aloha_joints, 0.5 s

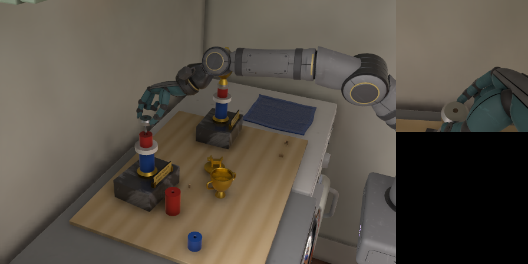R joints -24 45 -23 55 37 35 27, 707 193 227, 21 59 -78, 94 -34 0, 20, tips 13 17 104, 12 61 105, 5 37 57. Torso joints 535. Base. Camera 281 936 702, 31 -80 -52, -92 -39 4
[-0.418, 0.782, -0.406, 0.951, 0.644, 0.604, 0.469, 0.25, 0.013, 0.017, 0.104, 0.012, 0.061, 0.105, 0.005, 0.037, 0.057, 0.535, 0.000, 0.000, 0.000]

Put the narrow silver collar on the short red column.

[-0.419, 0.784, -0.401, 0.959, 0.646, 0.592, 0.465, 0.06, 0.013, 0.021, 0.104, 0.013, 0.058, 0.104, 0.005, 0.037, 0.057, 0.535, 0.000, 0.000, 0.000]
